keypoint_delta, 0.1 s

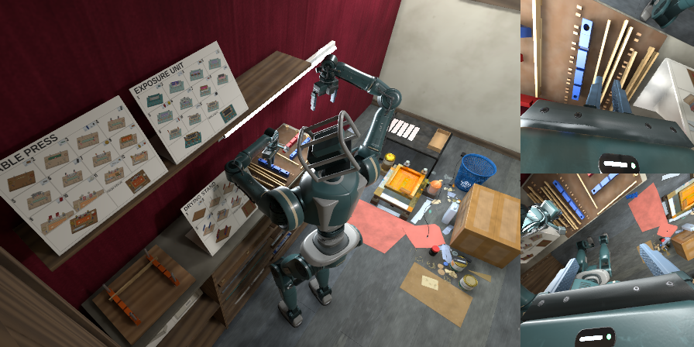R 290 932 1293, 0 100 0, 84 0 54, 110. L 43 1300 1250, 0 100 -1, -51 -1 -86, 19. Base. Camera 1430, -1 74 67, 100 1 0

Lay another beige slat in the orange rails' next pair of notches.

R500500500 L507515519497501503502500500 B500500500
